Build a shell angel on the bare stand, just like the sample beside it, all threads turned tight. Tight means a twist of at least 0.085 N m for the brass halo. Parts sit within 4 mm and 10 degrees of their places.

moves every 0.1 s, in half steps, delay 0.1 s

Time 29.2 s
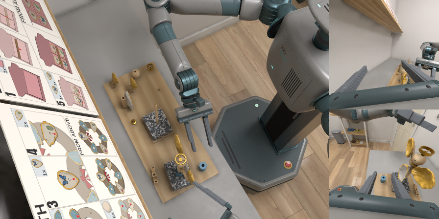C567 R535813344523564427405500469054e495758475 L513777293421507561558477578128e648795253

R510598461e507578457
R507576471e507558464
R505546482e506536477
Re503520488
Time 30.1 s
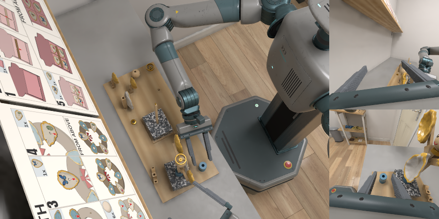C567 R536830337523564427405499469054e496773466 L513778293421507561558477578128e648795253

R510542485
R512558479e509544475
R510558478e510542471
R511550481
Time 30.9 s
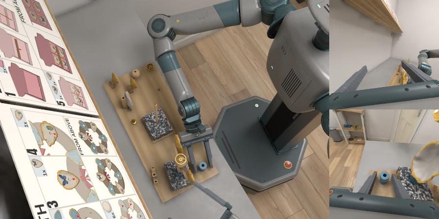C567 R538842332523564427405500470054e498783461 L513778293421507561558477578128e648796253

R502500501
hold
R502498501500500500460
R502498501500500500460
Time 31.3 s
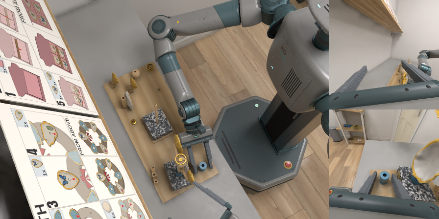C567 R538843332523564427405500470054e498783461 L513777293421507561558477578128e648796253

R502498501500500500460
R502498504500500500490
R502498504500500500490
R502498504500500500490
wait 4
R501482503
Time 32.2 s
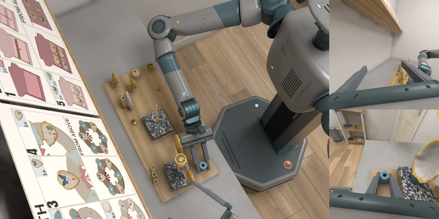C567 R539843332523564427405500470030e498783461 L513778293421507561558477578128e648796253

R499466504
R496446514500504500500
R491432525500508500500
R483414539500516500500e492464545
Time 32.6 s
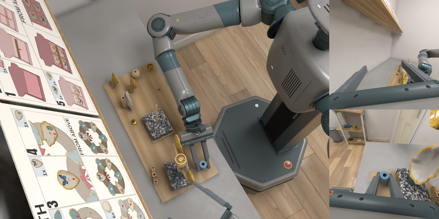C567 R538838333522564427404500471031e498781462 L513778293421507561558477578128e648796253

R475396548500524500500e492462555
R467384557500528500500e492452562
R462378561500532500490e493448565
R457378565500534500490e494440563
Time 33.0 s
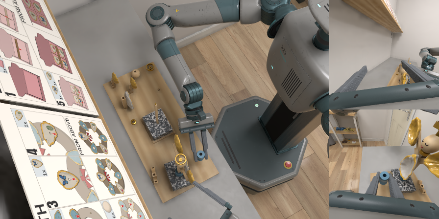C567 R534823340514564425402500482030e497776469 L513778293421507561558477578128e648795253

R451380566500534500490
R446382570500534500500
R442384572500534500500
R435388575500534500500e507424569
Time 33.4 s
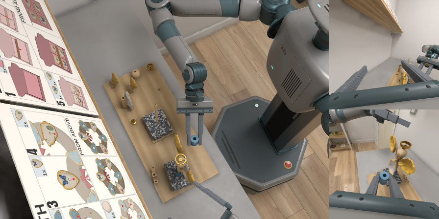C567 R526805349500564423400500500030e496767479 L513778293421507561558477578128e648796253

R433394575502534501500e509422566
R424400577502534501500e513422571
R418406580502534501500e519434573
R408416580500534500500e524442579
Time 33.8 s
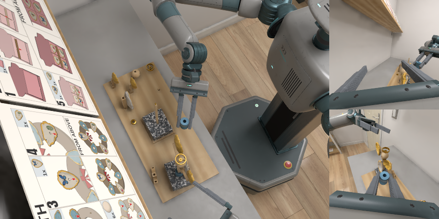C567 R515789361486565425402500519030e497755490 L513778293421507561558477578128e648796253

R401428580500534500500
R396450577500528500500
R398470569500522500500
R416494554
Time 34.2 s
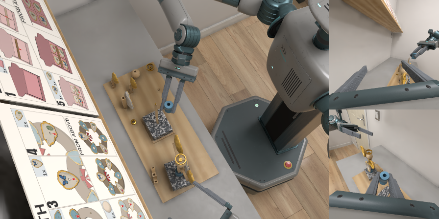C567 R500779372474565428406500535030e501747502 L513777293421507561558477578128e648796253

R438512538
R464516524
hold
hold
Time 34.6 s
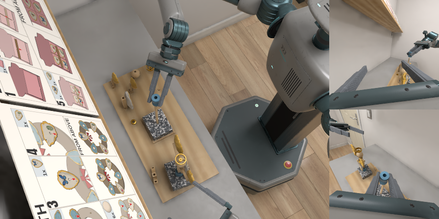C567 R490780378471565429408501538030e504749509 L513778293421507561558477578128e648796253

hold
R502498501
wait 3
R502500501
R501504498
R501510498
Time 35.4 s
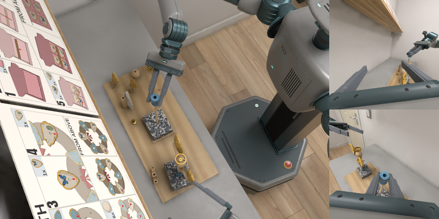C567 R490780378471565430408500538030e504749510 L513777293421507561558477578128e648795253

R501512498
R502514501
R502512501
R503512502
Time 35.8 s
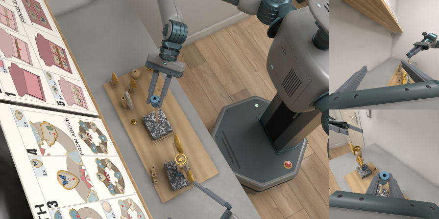C567 R490782378471565430408500538030e504750509 L513778293421507561558477578128e648795253

R501512503e498502499
R501512503
R501512503
R501512503502500501500
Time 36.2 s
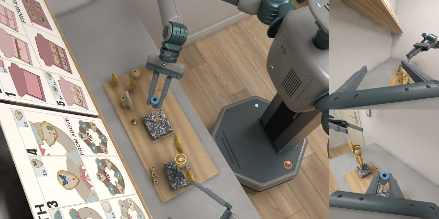C567 R490785378471565430408500538030e504751509 L513777293421507561558477578128e648795253

R503514502
R503516502
hold
hold
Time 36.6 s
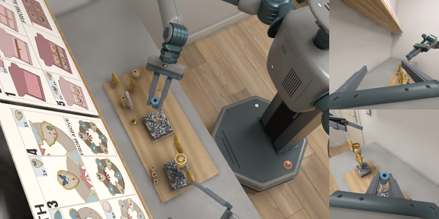C567 R490787378471565430408500538030e504752509 L513778293421507561558477578128e648795253

hold
R502498501
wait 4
R500498500
hold
hold
R500520500
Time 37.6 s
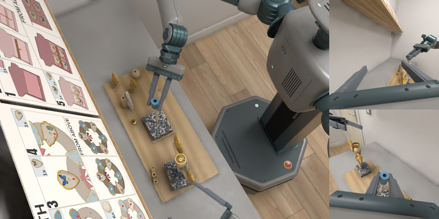C567 R490787378471565430408500538030e504752509 L513777293421507561558477578128e648795253

R500544500
R502572501498500499500
R501586498e504554505
R503594499e506556506
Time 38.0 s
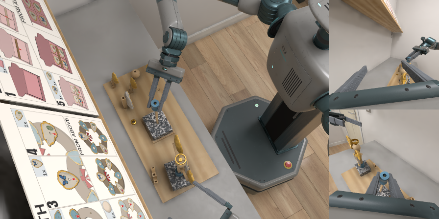C567 R490794378471565430408500538030e504755509 L513777293421507561558477578128e648795253

R503594499
R502596501
R502594501
R500596500
